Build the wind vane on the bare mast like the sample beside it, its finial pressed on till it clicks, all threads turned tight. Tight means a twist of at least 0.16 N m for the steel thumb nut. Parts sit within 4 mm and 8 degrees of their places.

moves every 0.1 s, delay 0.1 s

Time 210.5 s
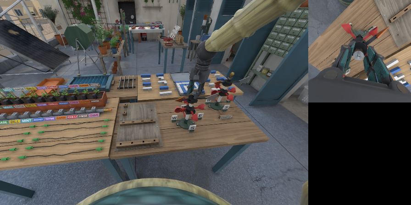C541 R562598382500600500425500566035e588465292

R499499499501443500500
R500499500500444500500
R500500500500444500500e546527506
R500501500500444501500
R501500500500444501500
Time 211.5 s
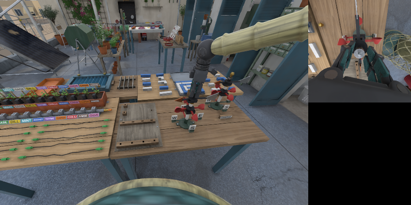C541 R562598382500600500499500400035e636496298

R500500499500447501500
R500500500501446500500e518524505
R500500500501446500500
R500500500500446500500
R499500500500447500500e513520505
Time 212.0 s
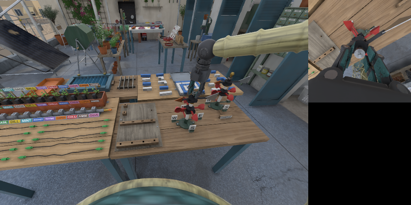C541 R562598382500600500585500448035e645508301

R499500500500448500500
R500500499500448500500
R500500500501449500500e510518503
R500500499500463500500
R500500500500484500500
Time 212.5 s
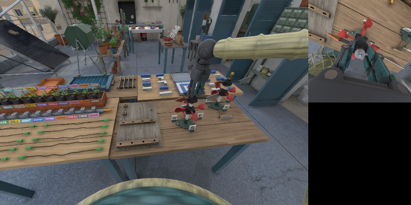C541 R562598382500600500594500535035e651517303

R499499500500496500500
hold
R499500500500501500480
hold
hold
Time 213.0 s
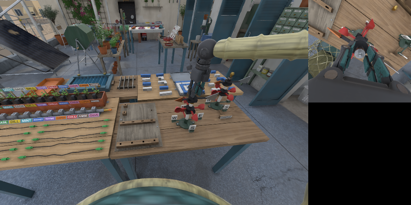C541 R562598382500600500593500538025e651517303

hold
hold
R499499499500513500500
R499499499500535500500
R499500499500548500500e493486497
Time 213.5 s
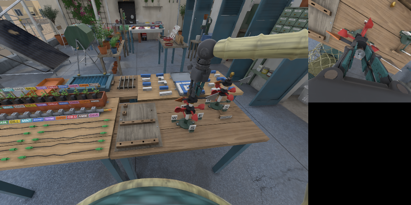C541 R562598382500600500599500514023e649514302

R499500499499551500500
R499500499499552500500e490483496
R499500499500553500500
R499500499499554500500e487480495
R498500499499553500500
